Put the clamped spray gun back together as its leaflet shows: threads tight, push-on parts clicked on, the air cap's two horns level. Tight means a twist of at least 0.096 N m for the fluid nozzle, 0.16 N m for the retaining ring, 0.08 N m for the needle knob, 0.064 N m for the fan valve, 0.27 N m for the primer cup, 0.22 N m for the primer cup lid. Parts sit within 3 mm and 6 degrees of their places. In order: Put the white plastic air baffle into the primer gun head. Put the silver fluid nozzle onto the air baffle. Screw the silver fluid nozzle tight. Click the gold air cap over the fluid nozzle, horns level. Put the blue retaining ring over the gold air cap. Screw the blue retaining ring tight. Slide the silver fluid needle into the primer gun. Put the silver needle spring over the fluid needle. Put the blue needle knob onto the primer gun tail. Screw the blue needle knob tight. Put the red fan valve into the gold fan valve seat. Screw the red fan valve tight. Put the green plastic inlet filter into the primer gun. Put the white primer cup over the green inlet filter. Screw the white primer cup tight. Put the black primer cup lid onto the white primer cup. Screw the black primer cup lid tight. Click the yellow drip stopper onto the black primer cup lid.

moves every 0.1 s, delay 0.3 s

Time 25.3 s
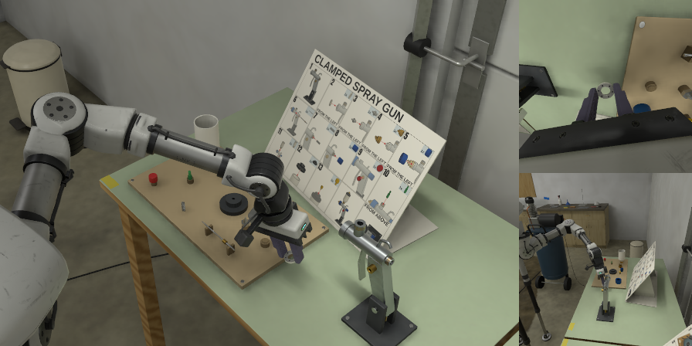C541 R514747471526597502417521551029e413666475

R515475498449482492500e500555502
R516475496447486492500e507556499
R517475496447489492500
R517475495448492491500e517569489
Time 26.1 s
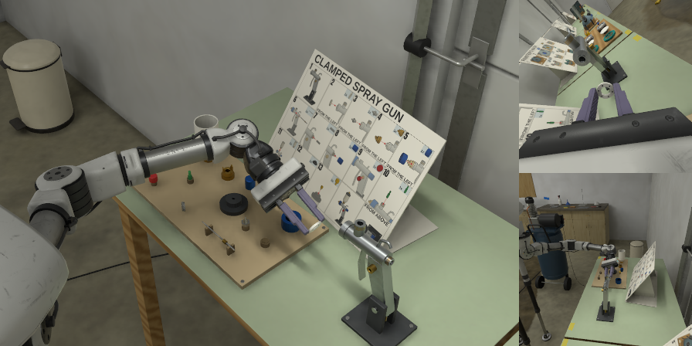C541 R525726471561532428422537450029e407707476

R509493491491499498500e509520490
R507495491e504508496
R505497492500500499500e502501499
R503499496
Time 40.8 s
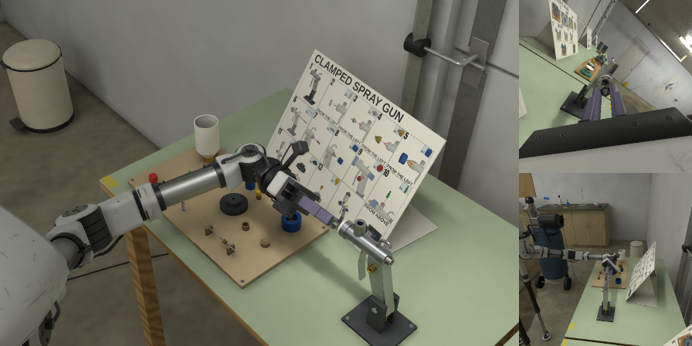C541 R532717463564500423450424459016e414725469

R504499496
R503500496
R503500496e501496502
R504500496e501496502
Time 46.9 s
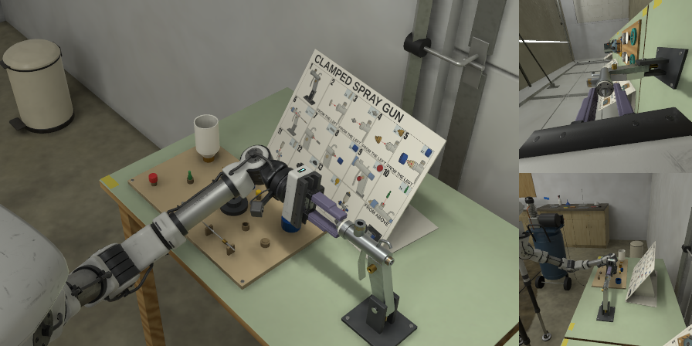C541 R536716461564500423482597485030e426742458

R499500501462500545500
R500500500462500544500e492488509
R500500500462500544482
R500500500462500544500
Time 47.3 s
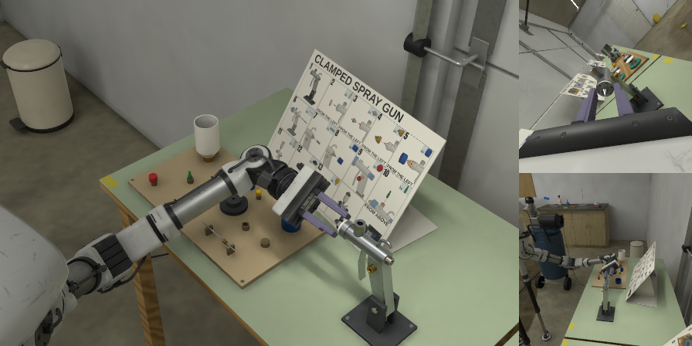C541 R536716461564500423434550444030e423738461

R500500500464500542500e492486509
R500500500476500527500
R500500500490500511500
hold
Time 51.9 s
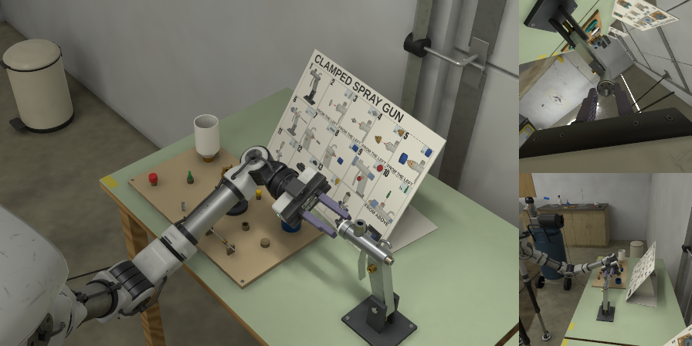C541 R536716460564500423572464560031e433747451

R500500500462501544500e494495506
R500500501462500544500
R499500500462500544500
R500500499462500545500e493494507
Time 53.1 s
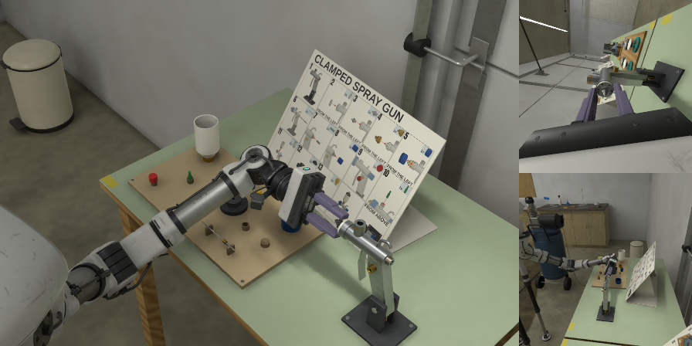C541 R536716460564500423464589471031e425741459

R500500500462500544500e492488509
R500500500462500544482
R500500501462500544500
R500500500464500542500e492487509
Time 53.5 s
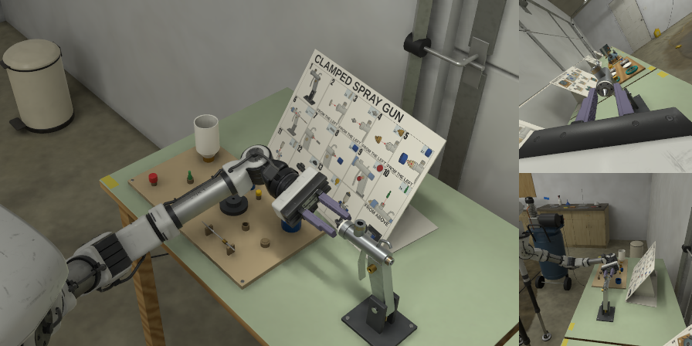C541 R536716460564500423426528439031e422737462

R500500501476500528500
hold
hold
R500500500500500500494
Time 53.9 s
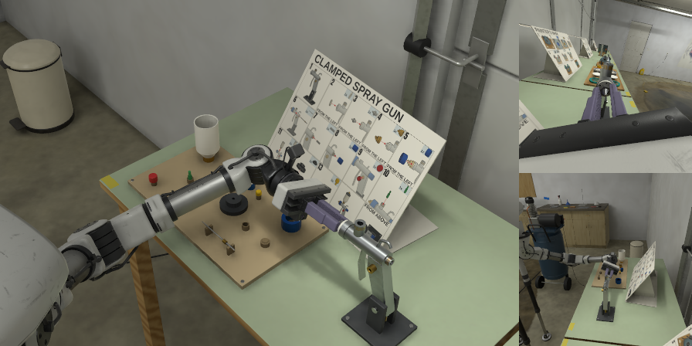C541 R536716460564500423432453443017e419732465

hold
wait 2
R500500500515500483500
R500500500529500466500
R500500500537500456500e507513491
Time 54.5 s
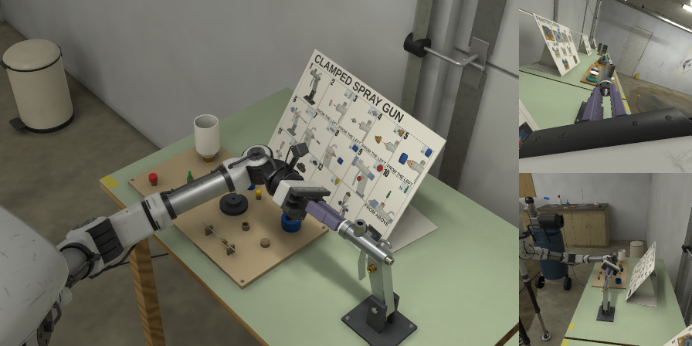C541 R536716460564500423434448445017e419731466

R500500500537500456500
R500500499538500456500
R500500499538500456500e508511492
R499500499538500456500
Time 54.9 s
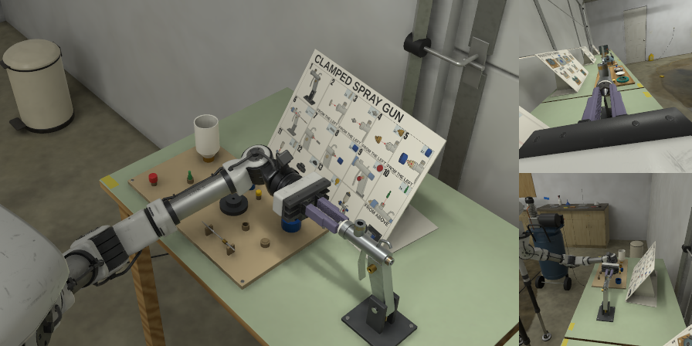C541 R536716461564500423423504436017e421735464

R499500499538500456500
R499500499538500456500e508509492
R499500499538501456500
R499500499538501456500
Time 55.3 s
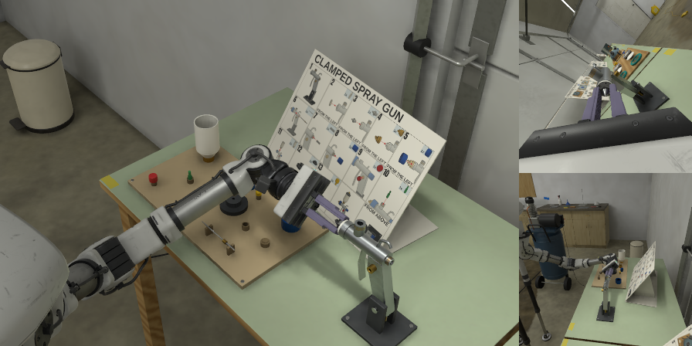C541 R536716461564500423449575457017e424739460

R499501499538501456500e506506494
R499501499538500456500
R499501499538500457500
R499501499538501457500
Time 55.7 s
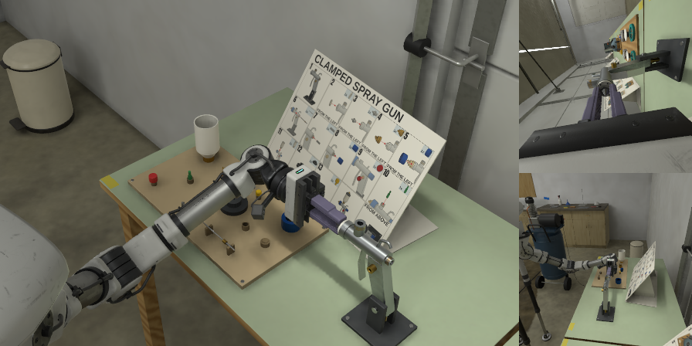C541 R536716461564500423506600505017e427742457

R499501499538501457500e506503496
R499501499538501456500
R499501499538500456500
R499501499538500456500e505504495
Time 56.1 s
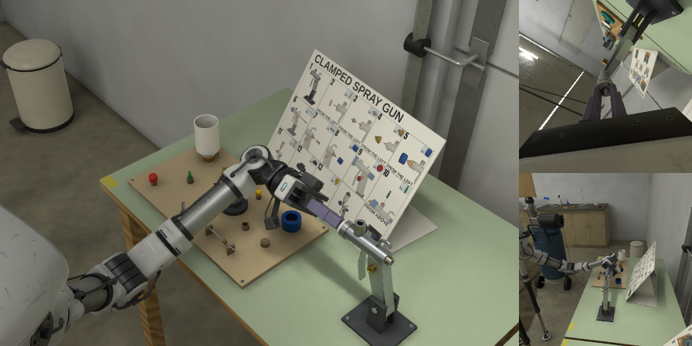C541 R536716461564500423559564549017e430745454

R499502499538500457500
R500502499538500457500
R500502499538500456500
R500502499538500456500e504502497
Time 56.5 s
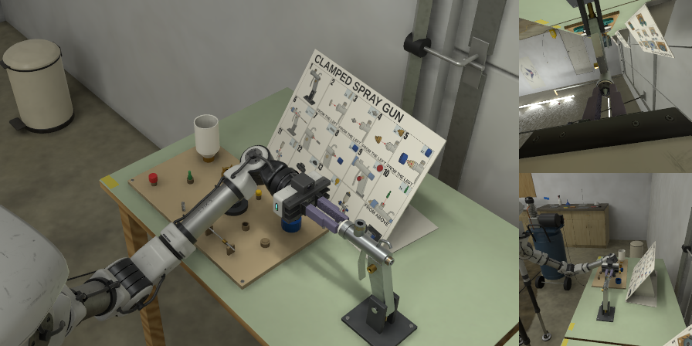C541 R536716461564500423576490564016e432746452

R500501499538500456514
R500501499538500457500
R500501499536500459500
R500501499524500473500
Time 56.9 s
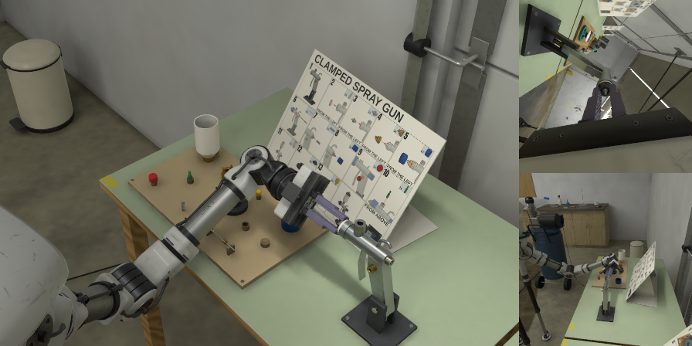C541 R536716461564500423548422540016e434748450

R500501499508500491500
R500500500487500516500e496498503
R500500500470500534500
R500499500462500544500
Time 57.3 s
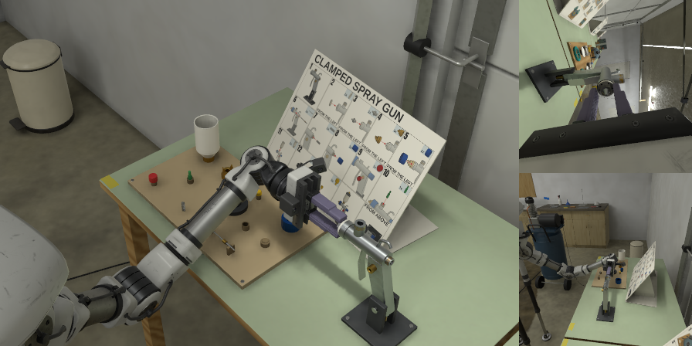C541 R536716460564500423505400503031e436748449

R500500500460500546500e494497505
R500500500461500546500
R500500501460500546500
R500500500460500546500
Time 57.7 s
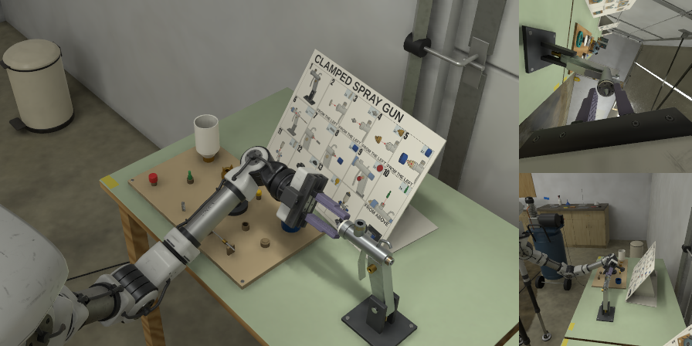C541 R536716460564500423547421539030e435748450

R500500500460500546500e493496507
R500500500461501546500
R500500501461501546500
R500500500460500546500
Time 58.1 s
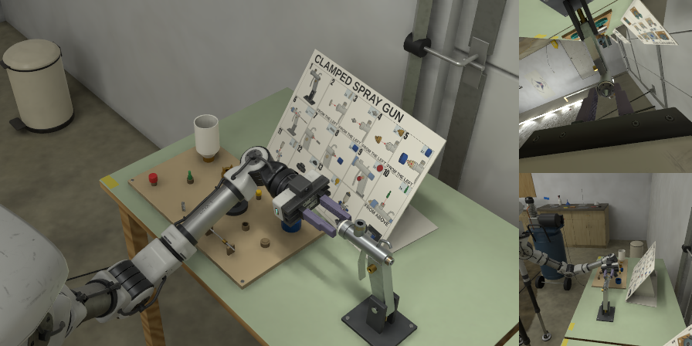C541 R536716460564500423576493564030e433747451

R500500500460500547500e492495507
R499499500460500546500
R500500500461500546500
R500500500461500546500e493493507
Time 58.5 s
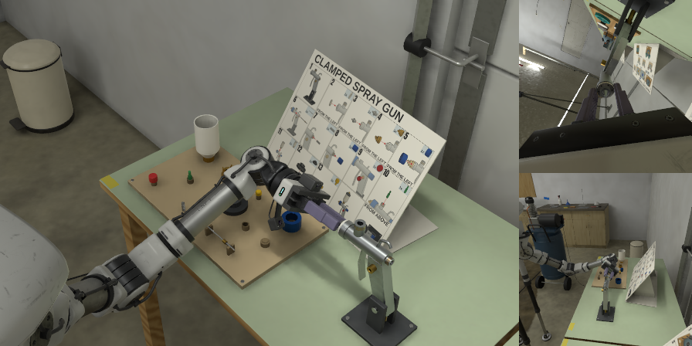C541 R536716460564500423555569546030e430745454

R500500500460501546500
R499500501460500546500e491491509
R500500500460500546482
R500500501461500546500
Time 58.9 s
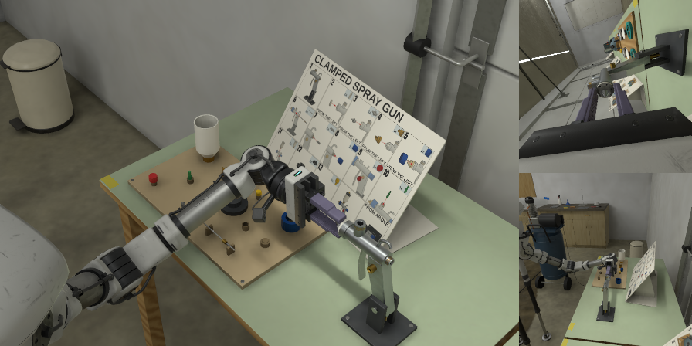C541 R536716460564500423497600498030e427743457

R500500500463500543500e493491508
R500500500476500528500
R500500500489500512500
hold
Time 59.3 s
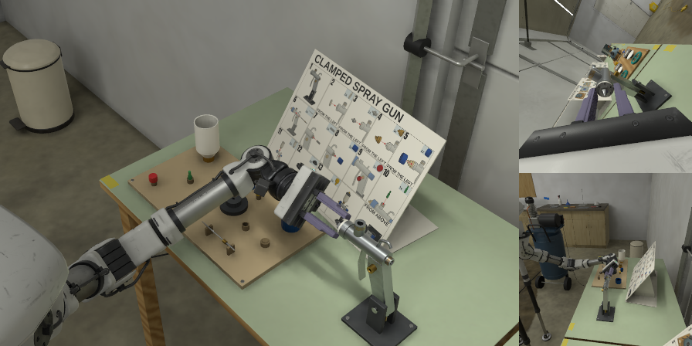C541 R536716460564500423441565452030e424740460

hold
hold
hold
R499500499501500500494
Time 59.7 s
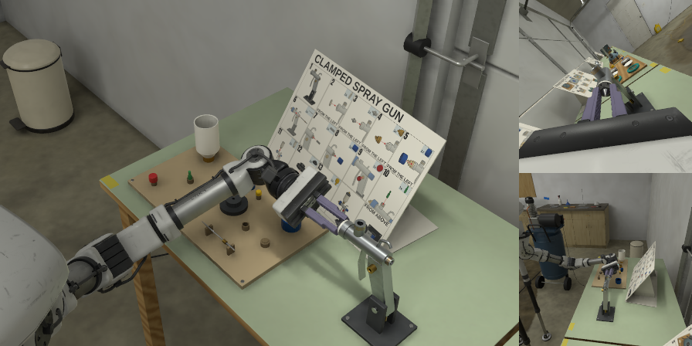C541 R536716460564500423431545443017e423738461

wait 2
R500500499515501482500
R500500499530501465500
R500500499539500455500e508509492
R500500499540500454500
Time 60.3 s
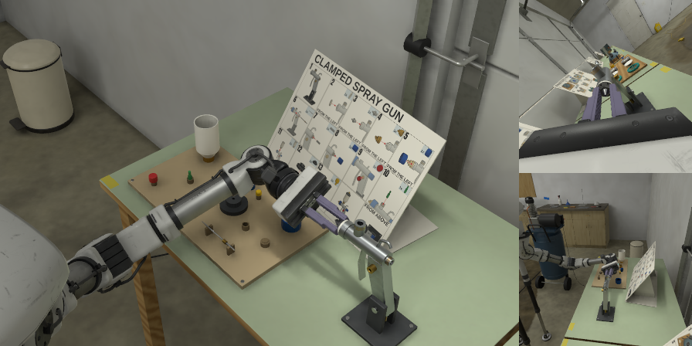C541 R536716460564500423432546443016e423738461

R500500499541500453500
R500501499540500453500e507507493
R500501499540500453500
R500501499540500454500
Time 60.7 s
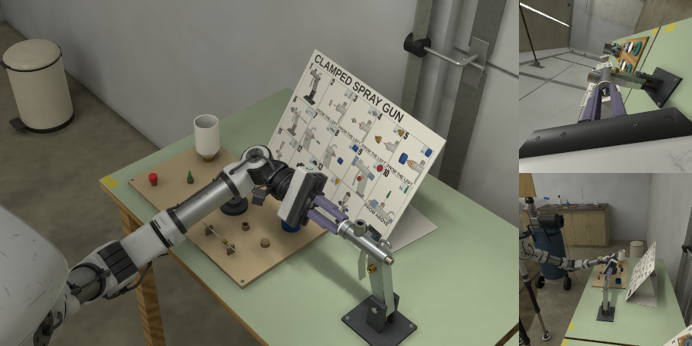C541 R536716461564500423470592475016e426741458

R500501499540500454500
R500501499540500454500e506505495
R500501499541500453500
R500501499541500453500
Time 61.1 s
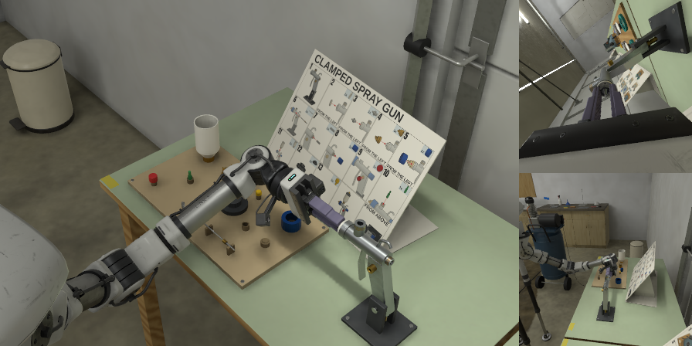C541 R536716461564500423533590527016e429744455

R500501499540500454500
R500501499540500454514e504503495
R500501499540500454500
R500501499538500456500
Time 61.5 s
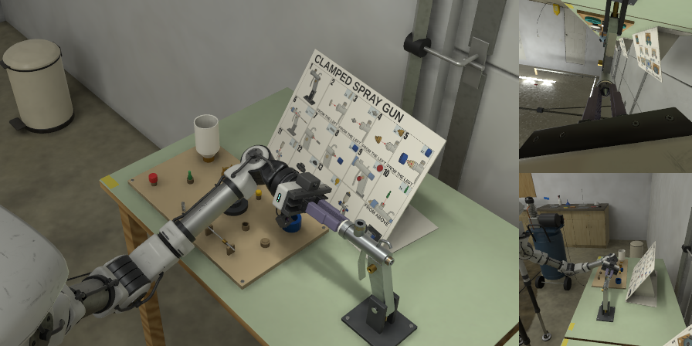C541 R536716461564500423574528561016e432746453

R500501499525500471500
R500500500508500491500
R500500500486500516500
R500500500470500534500e494497505
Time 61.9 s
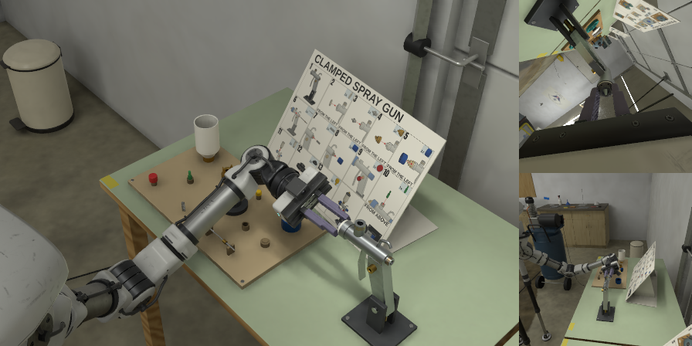C541 R536716460564500423566449555030e434747451

R500500501462500544500
R500500501461500546500
R500500500461500546500
R500500500461500546500e493496506
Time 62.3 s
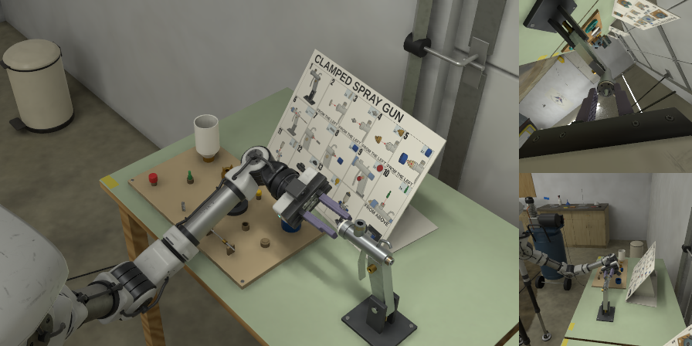C541 R536716460564500423571463559030e433747451

R500500500460500546500
R500500500460500546482
R500500500460500546500e492494507
R500500500463501543500
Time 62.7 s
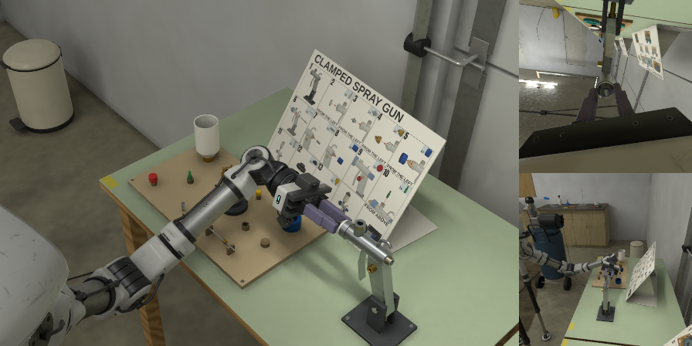C541 R536716460564500423569543558030e431746453

R499500501476500529500
R500500501490500513500
hold
hold
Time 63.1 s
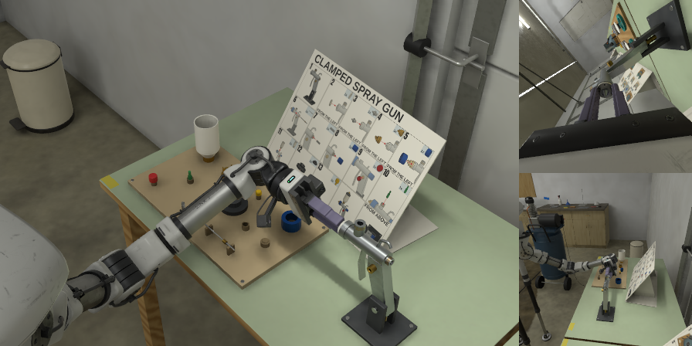C541 R536716460564500423523596519020e428743456

R500501501500500499490
hold
hold
R500501501514500484500
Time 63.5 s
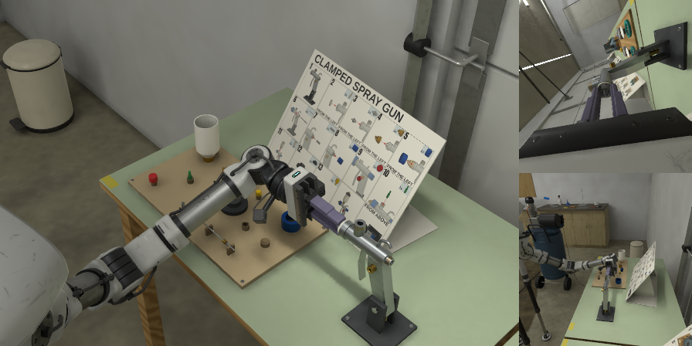C541 R536716460564500423511599510019e428743456

R500501501527499468500
R500500500535500459500e505505495
R500500500535500459500
R500500500535500459500
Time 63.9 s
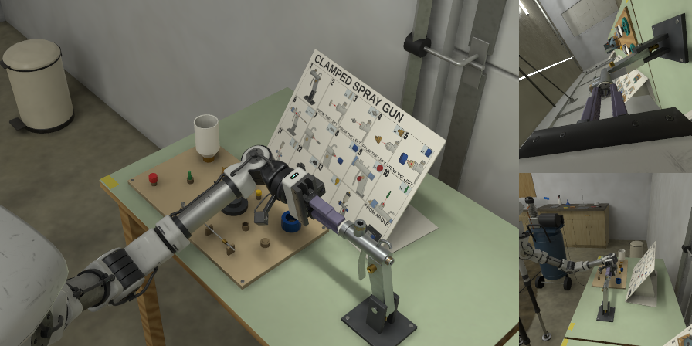C541 R536716460564500423525595521019e428743456

R500500500535500459500
R500500500536500458500e504503496
R500500500497500503500
hold
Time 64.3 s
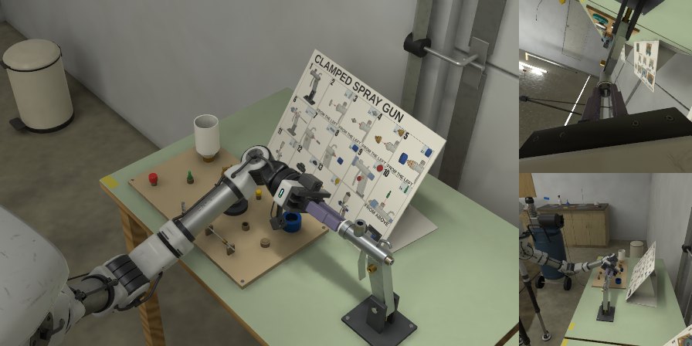C541 R536716460564500423567548556019e431745454

hold
hold
hold
R500500500511500488500
